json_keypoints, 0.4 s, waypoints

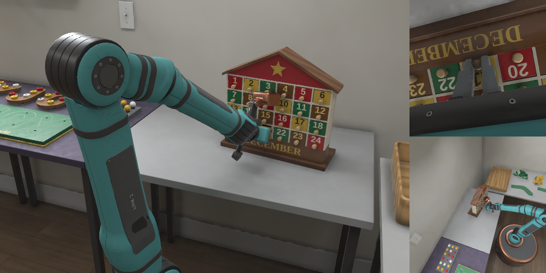R 624 -50 83, 87 4 -49, -5 100 0, 13. Base. Camera -545 -535 671, 77 47 -43, 52 -85 1
{"arm": {"points": [519.4, -55.4, 142.0, 624.7, -66.7, 83.3, 623.2, -34.2, 83.4]}, "base": [0.0, 0.0, 0.000]}

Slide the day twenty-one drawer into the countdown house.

{"arm": {"points": [526.5, -55.9, 136.3, 634.7, -66.0, 83.4, 633.4, -36.4, 83.3]}, "base": [-0.1, 0.3, 0.000]}
